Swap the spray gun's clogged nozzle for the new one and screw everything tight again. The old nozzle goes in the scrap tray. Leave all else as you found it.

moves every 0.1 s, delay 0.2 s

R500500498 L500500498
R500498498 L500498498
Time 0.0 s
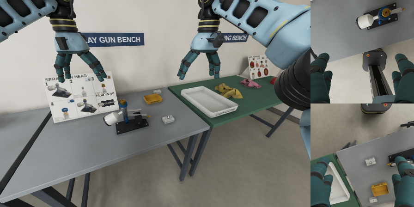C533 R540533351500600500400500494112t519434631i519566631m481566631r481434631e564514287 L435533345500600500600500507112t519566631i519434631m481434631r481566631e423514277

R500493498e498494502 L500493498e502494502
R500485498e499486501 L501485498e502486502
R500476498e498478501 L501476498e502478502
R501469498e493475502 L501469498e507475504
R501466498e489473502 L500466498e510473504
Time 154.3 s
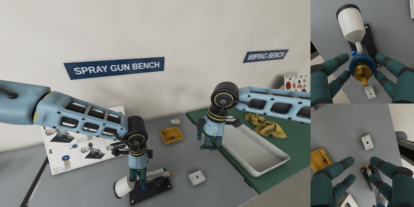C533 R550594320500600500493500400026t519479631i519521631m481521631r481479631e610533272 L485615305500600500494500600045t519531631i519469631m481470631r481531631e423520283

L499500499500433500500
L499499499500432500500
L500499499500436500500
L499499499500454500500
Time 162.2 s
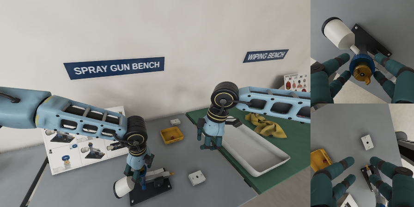C533 R550594320499600500493500400026t519479631i519521631m481521631r481479631e610533272 L485615305500600500555500583038t518527631i519472631m481473631r481528631e419525285

Lt500481492i500529487m500529486r500472488
Lt500470484i500543473m500543472r500458474
L499499498500501500500t500469482i500545469m500545468r500455469
L499499498500506500500m500544469
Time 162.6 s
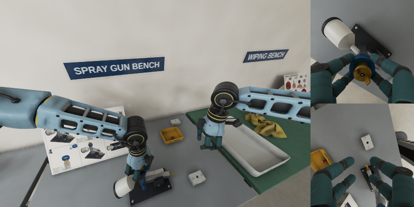C533 R550594320499600500493500400026t519479631i519521631m481521631r481479631e610533272 L485615305500600500556500583025t519520630i519479631m481480630r481521630e419525285

L499499499500514500500t498471484m500543470r500458471
L499499499500527500500t498476488i500538477m500537477r500464478e499504502
L499499499501540500500t498481492i500532483m500531484r500470484
L499499499501553500500i500533482m500531483
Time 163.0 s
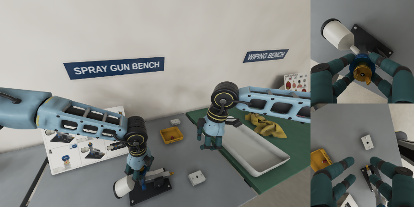C533 R550594320499600500493500400026t519479631i519521631m481521631r481479631e610533272 L485615305500600499563500578022t521518629i519480630m481482630r481519630e419526285

L499500499500561500500t497477489i500537478m500535479r500465480
L499500499500566500500t497474487i500541474m500539475r500461476
L499500499500568499500t497471484i501544469m501542470r501458471e493513504
L499500499500569499500
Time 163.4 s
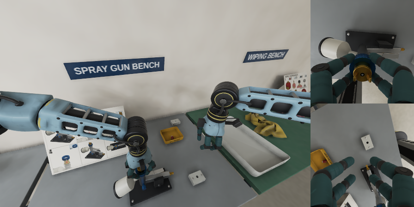C533 R550594320499600500493500400026t519479631i519521631m481521631r481479631e610533272 L485615305499600500596501529022t520519629i519480630m481482630r481519630e418528286

L500499499500569499500i501544469m501542470r501458471
L500499499500569500500i501543469m501542470r501458471
L500499499500569500500e496512503
L500499499500570500500
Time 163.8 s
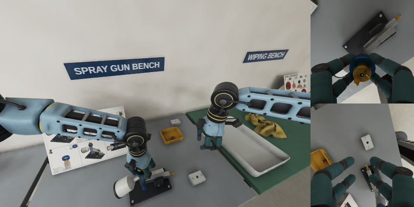C533 R550594320499600500493500400026t519479631i519521631m481521631r481479631e610533272 L485615305500600500588500452022t520518629i519480630m481482630r481519630e415533287

L500499499500570499500e496508501
L500499499500570499500
L500499498500569499500
L500499498500569500500
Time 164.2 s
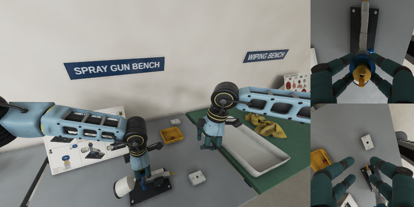C533 R550594320500600500493500400026t519479631i519521631m481521631r481479631e610533272 L485615305500600500527500404022t520518629i519480630m481482630r481519630e414536288

L500499498500569500500e498509502
L500499498500569500500
L500499498500566500500i501543470m501542471r501458471
L500499498500547500500i501543469m501542470r501458470
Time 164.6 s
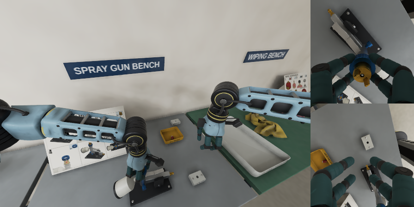C533 R550594320499600500493500400026t519479631i519521631m481521631r481479631e610533271 L485615305500600500450500413022t520518629i519480630m481482630r481519630e413539288

L500499498500526500500i501543469m501542470r501458470
Li501543469m501542470r501458470
Li501543469m501542470r501458470
Li502543469m502542470r502458470
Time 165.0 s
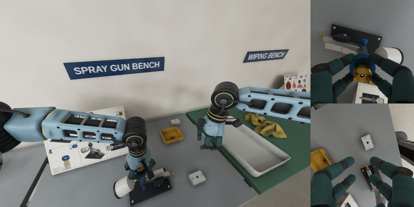C533 R550594320499600500493500400026t519479631i519521631m481521631r481479631e610533271 L485615305500600500415500447022t520518629i519480630m481482630r481519630e412542289

Li502543469m502542470r502458470
L500499498500499500500t499485494i501525489m501524489r501476489
L500499498500497500500t500499500i500499500m500499500r500499500
L499499498499491500500t500502500i500498500m500498500r500502500
L500499498499481500500t500504500i500497500m500496500r500504500e502496500
L500500498500467500500t499509500i500493500m500492500r500508500
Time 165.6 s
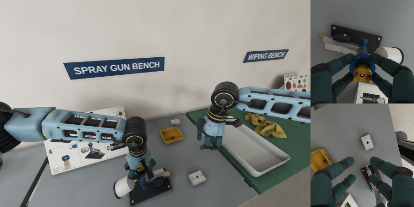C533 R550594320500600500493500400026t519479631i519521631m481521631r481479631e610533272 L485615305500600500414500448025t521520630i519478630m481480630r481520630e412542289

L500500498500451500500t499510501i500492500m500491500r500509500
L499500498500439500500t498507501i500493500m500492500r500508500
L499499499500432500500t499503501i500497501m500496501r500504501e503491498
L499499499500430500500m500499501r500501501
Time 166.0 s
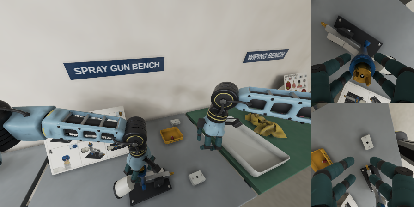C533 R550594320499600500493500400026t519479631i519521631m481521631r481479631e610533272 L485615305500600500441500419042t520529630i519471630m481472630r481529630e412540289

L499499500500430500500
L499499499500430500500
L499499499500430500500e504489498
L499499499500442500500
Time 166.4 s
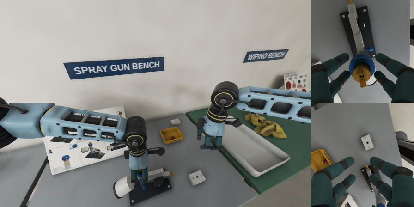C533 R550594320499600500493500400026t519479631i519521631m481521631r481479631e610533272 L485615305500600500517500401045t519531631i519469631m481469631r481531631e413537288

L499499499500463500500
hold
hold
hold
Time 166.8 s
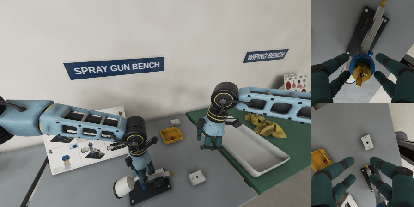C533 R550594320500600500493500400026t519479631i519521631m481521631r481479631e610533272 L485615305500600500570500429045t519531631i519469631m481469631r481531631e414535288

hold
Lt500494500i500506500m500506500r500494500
Lt500488500i500512500m500512500r500488500
Lt500491500i500509500m500509500r500491500
Lt500491498i500515496m500515496r500485496
